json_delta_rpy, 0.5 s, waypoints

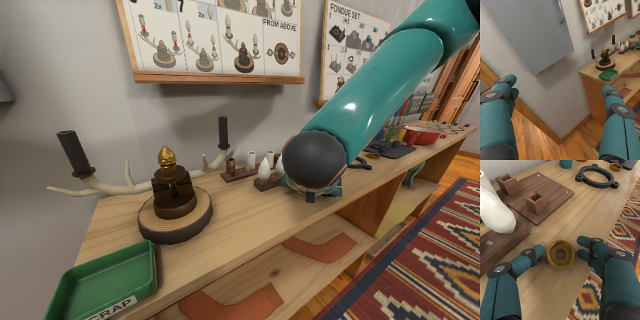R 397 -365 840, 40 -65 -64, -77 -62 15, 51, tips 0 -34 145, 12 34 147, -12 34 147. L 169 443 1155, 88 -43 -20, -47 -78 -41, 126, tips 0 75 145, 12 -74 147, -12 -74 147. Base. Head -29 25. Camera 188 -45 1072, 79 -45 -42, -49 -87 0

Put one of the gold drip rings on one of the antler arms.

{"right": {"position": {"x": -1.1, "y": -0.6, "z": -0.3}, "rotation": {"roll": -0.3, "pitch": 0.9, "yaw": 0.1}, "grip": 0.34, "thumb": {"thumb_x": 0.0, "thumb_y": 3.9, "thumb_z": 0.3}, "index": {"index_x": 0.0, "index_y": -5.0, "index_z": 0.0}, "middle": {"middle_x": 0.0, "middle_y": -5.0, "middle_z": 0.0}}, "left": {"position": {"x": 0.4, "y": -0.4, "z": 0.0}}, "base": {"forward": 0.0, "left": -0.2, "turn_left": 0.0}}
